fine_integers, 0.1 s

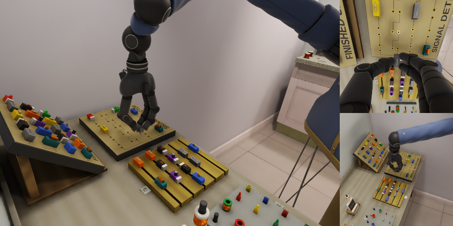R 793 47 880, -2 0 -100, -70 -71 1, 9, tips 0 -15 175, 15 16 178, -15 17 177. Base. Camera 667 663 1261, 4 -88 -47, -99 -8 7
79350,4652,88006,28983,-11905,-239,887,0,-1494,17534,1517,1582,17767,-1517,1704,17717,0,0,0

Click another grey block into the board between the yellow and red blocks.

84949,1984,88058,29039,-11818,-104,0,0,2148,15246,1517,-1562,16182,-1517,-1319,16240,4,-3,-1
